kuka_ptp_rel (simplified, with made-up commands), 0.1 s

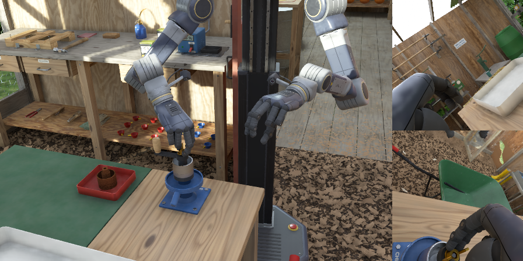R joints 50 48 -63 91 61 -77 -26, 523 -172 172, 0 0 -100, 66 75 0, 11, tips 14 28 123, 24 51 124, 7 58 127, -10 41 61, -21 40 55. L joints 41 28 -63 103 35 -37 -8, 568 32 252, 53 -37 -76, -63 44 -64, 52, tips 15 -13 125, 24 -81 126, 7 -81 125, -10 -40 66, -22 -39 59. Torso joints 700. Base. Camera 1428 66 723, -86 -19 -47, -19 98 -5

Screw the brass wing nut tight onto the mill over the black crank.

R: PTP_REL {A1 -0.03, A2 -1.68, A3 -0.39, A4 2.41, A5 -6.04, A6 -0.07, A7 8.14}
R: GRIP(0.0)
R: SET_thumb({thumb_x 0.1, thumb_y 1.9, thumb_z -0.3})
R: SET_middle({middle_x 0.0, middle_y -1.4, middle_z -0.6})
